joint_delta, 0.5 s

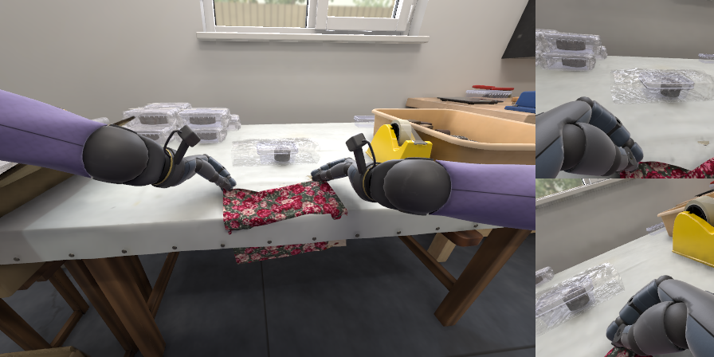R joints 55 41 -72 98 -9 -46 149, 641 -160 787, 55 66 -50, 76 -65 -1, 0, tips 18 40 106, 26 41 107, 7 41 107. L joints 93 26 -117 87 14 -25 144, 633 42 783, 9 -68 -72, -99 -13 0, 0, tips 17 -38 106, 26 -41 107, 7 -41 107. Torso joints 246. Head -6 27. Camera 263 -9 989, 88 -9 -47, -10 -100 0

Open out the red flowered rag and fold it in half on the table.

R512478503465512498488500t504532481i500477484m500486492 L503484495461518526490500t505464480i500523484m500514492
